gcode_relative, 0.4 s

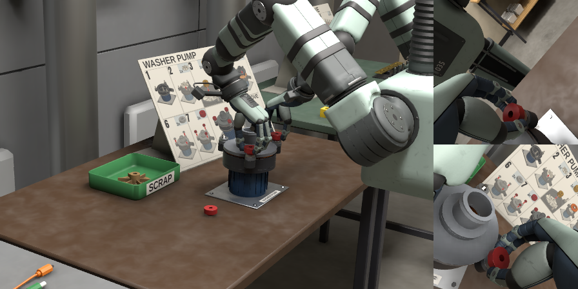R 392 -52 135, 0 0 -100, 96 -28 0, 23, tips 10 22 104, 20 56 105, 6 58 105, -8 35 47. L 394 73 136, -1 0 -100, 100 0 -1, 22, tips 16 -22 105, 20 -56 106, 5 -57 105, -9 -36 47. Base. Camera -331 1405 643, 49 -81 -32, -85 -53 3

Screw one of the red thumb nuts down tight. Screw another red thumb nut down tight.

T1 G91 G1 X0.0 Y-0.8 Z0.5 A-0.1 B0.8 C26.1 S25.2
T1 M100 (thumb) -2.3 -9.7 2.0
T1 M100 (index) 1.0 5.7 1.0
T1 M100 (middle) 1.0 6.4 2.1
T1 M100 (ring) 0.0 -1.8 -0.1
T2 G91 G1 X-1.0 Y0.0 Z-0.1 A0.1 B0.0 C26.5 S24.8
T2 M100 (thumb) 1.2 7.1 1.4
T2 M100 (index) 0.7 -4.8 1.1
T2 M100 (middle) 0.0 -4.0 1.0
